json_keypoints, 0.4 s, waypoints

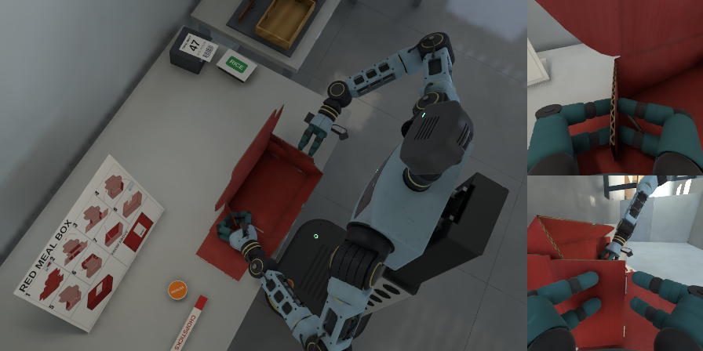R 326 -89 153, 0 96 -29, 0 29 96, 36, tips 19 -26 111, 19 26 111, -19 26 111, -19 -26 110. L 432 164 25, 82 -46 -34, -51 -86 -6, 0, tips 19 7 105, 19 -6 104, -19 -5 104, -19 8 104. Base. Camera 229 621 1594, 10 -37 -92, -85 -51 11
{"right": {"points": [325.1, -204.1, 187.7, 325.6, -97.1, 126.5, 325.7, -81.1, 180.5], "thumb": [18.7, -26.2, 110.5], "index": [18.6, 26.3, 110.6], "middle": [-18.6, 26.0, 110.5], "ring": [-18.6, -25.6, 110.5]}, "left": {"points": [332.9, 219.2, 65.3, 426.5, 155.4, 24.4, 436.6, 172.6, 25.6], "thumb": [18.6, 7.2, 105.1], "index": [18.6, -6.4, 104.2], "middle": [-18.6, -5.1, 103.6], "ring": [-18.6, 8.0, 103.8]}, "base": [0.0, 0.0, 0.000]}

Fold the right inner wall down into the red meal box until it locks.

{"right": {"points": [325.3, -196.8, 195.9, 324.8, -120.0, 97.8, 324.8, -80.1, 152.2], "thumb": [18.7, -33.2, 116.7], "index": [18.6, 31.5, 114.8], "middle": [-18.6, 31.5, 115.0], "ring": [-18.6, -35.4, 117.8]}, "left": {"points": [330.4, 220.5, 54.5, 424.7, 157.3, 14.4, 434.7, 174.5, 15.7], "thumb": [18.6, 2.7, 101.5], "index": [18.6, 3.2, 96.8], "middle": [-18.6, 2.9, 97.4], "ring": [-18.6, -2.2, 96.6]}, "base": [0.1, 0.0, 0.000]}
